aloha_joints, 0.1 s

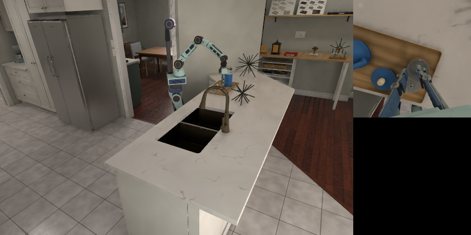R joints 18 37 -15 91 12 53 -33, 502 -261 1026, 1 1 -100, -10 -100 -1, 29. Torso joints 446. Base. Camera -213 -2646 1852, 6 89 -45, 99 -9 -5
[0.323, 0.646, -0.265, 1.593, 0.214, 0.928, -0.569, 0.21, 0.446, 0.000, 0.000, 0.000]

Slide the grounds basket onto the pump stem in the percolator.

[0.325, 0.645, -0.266, 1.596, 0.212, 0.927, -0.572, 0.21, 0.446, 0.000, 0.000, 0.000]
